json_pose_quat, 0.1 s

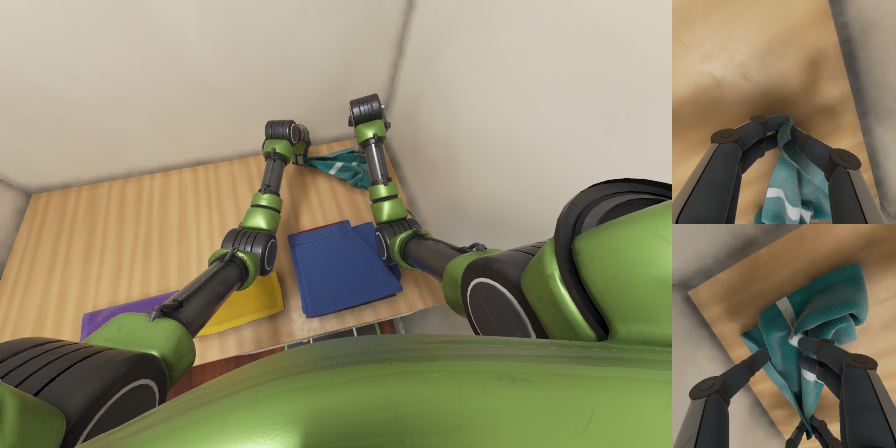R 688 -228 922, 7 -2 -100, -95 30 -7, 31, tips 0 -25 146, 12 23 146, -12 24 146. L 722 -24 863, 9 -5 -99, 85 -51 10, 0, tips 0 7 143, 12 -7 145, -12 -8 145. Base. Head -12 64. Camera 96 -14 1582, 43 -9 -90, -21 -98 0
{"right": {"position": [0.688, -0.228, 0.922], "rotation": [0.020, -0.592, 0.805, -0.029], "gripper": 0.031, "thumb": [0.000, -0.025, 0.146], "index": [0.012, 0.023, 0.146], "middle": [-0.012, 0.024, 0.146]}, "left": {"position": [0.722, -0.024, 0.863], "rotation": [0.045, 0.869, 0.492, 0.027], "gripper": 0.000, "thumb": [0.000, 0.007, 0.143], "index": [0.012, -0.007, 0.145], "middle": [-0.012, -0.008, 0.145]}, "base": [0.000, 0.000, 0.000], "head": [-0.211, 1.116]}

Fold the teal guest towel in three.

{"right": {"position": [0.723, -0.230, 0.906], "rotation": [0.027, -0.630, 0.776, -0.034], "gripper": 0.032, "index": [0.012, 0.024, 0.146]}, "left": {"thumb": [0.000, -0.016, 0.128], "index": [0.012, 0.012, 0.135], "middle": [-0.012, 0.013, 0.135]}}
